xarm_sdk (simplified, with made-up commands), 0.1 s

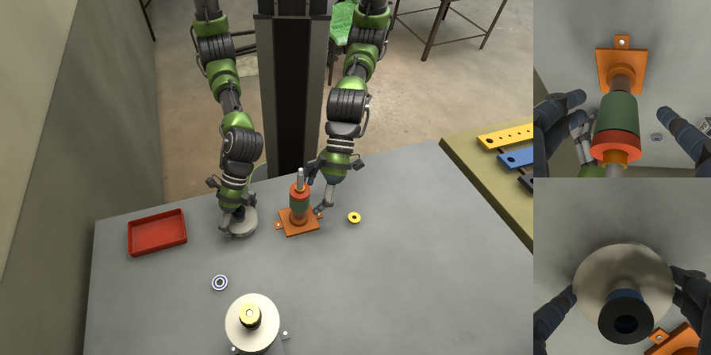R 526 -81 32, 0 0 -100, -94 35 0, 86, tips 0 -51 145, 12 52 147, -12 52 147. L 487 111 122, 12 -35 -93, 94 33 0, 72, tips 0 45 145, 12 -45 146, -12 -44 146. Base. Camera 951 104 776, -61 -14 -78, -15 99 -6
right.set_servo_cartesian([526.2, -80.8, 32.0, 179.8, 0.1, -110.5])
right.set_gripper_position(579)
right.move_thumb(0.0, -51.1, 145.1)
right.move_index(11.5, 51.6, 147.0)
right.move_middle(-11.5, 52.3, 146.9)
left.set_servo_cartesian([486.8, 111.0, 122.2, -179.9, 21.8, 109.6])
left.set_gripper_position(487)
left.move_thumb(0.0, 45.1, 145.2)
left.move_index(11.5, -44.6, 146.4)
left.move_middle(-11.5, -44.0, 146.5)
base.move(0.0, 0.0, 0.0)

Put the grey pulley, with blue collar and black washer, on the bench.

right.set_servo_cartesian([525.9, -81.8, 15.7, 180.0, 0.2, -110.7])
right.set_gripper_position(480)
right.move_thumb(0.0, -8.9, 136.3)
right.move_index(11.5, 17.5, 143.0)
right.move_middle(-11.5, 17.1, 143.0)
left.set_servo_cartesian([495.5, 85.4, 123.0, -180.0, 22.6, 109.1])
left.move_thumb(0.0, 44.8, 145.2)
left.move_index(11.5, -44.3, 146.4)
left.move_middle(-11.5, -44.2, 146.5)
base.move(-0.1, 0.0, 0.0)
